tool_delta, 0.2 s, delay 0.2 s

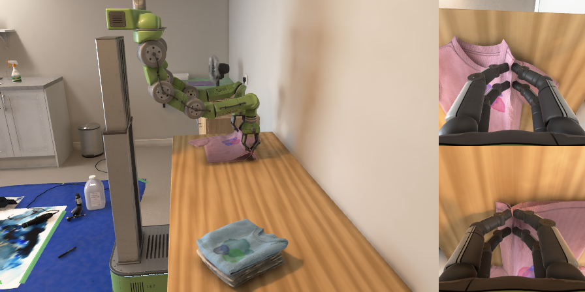R 160 630 1708, 1 100 0, -99 1 -12, 0, tips 18 -7 147, 18 9 147, -18 7 148, -18 -9 147. L 118 630 2067, 1 100 0, 99 -1 12, 1, tips 19 6 148, 18 -11 148, -18 -9 147, -18 8 148. Base. Camera 688, 0 34 94, 100 1 0

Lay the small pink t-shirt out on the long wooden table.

R500504451507500500500t500525485i500465477m500463475r500536476 L500496452493500500499t500472483i500539475m500538475r500464475 B500500500
